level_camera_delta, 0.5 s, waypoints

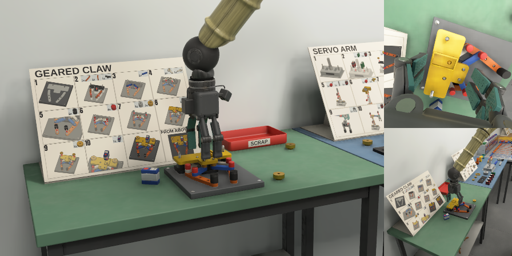R 16 361 1245, 0 100 0, 34 0 -94, 86. Base. Camera 1188, -1 24 97, 100 4 0

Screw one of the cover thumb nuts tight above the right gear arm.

R527463491500465500455 B500500500
